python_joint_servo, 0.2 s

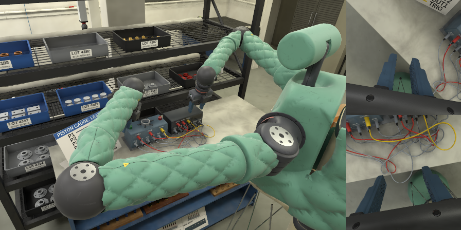R joints 102 36 -97 138 -96 91 -55, 519 -51 290, 24 -10 -97, -38 -92 0, 59. L joints 108 65 -104 128 -97 83 -107, 654 306 310, 25 4 -97, 18 -98 0, 23. Torso joints 789. Camera -20 901 957, 49 -68 -55, -80 -60 3
right.servo_j([1.784, 0.621, -1.686, 2.412, -1.671, 1.595, -0.963])
right.gripper.move(0.059)
left.servo_j([1.894, 1.132, -1.813, 2.232, -1.691, 1.446, -1.863])
left.gripper.move(0.023)
torso.move(0.789)

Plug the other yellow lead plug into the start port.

finish()
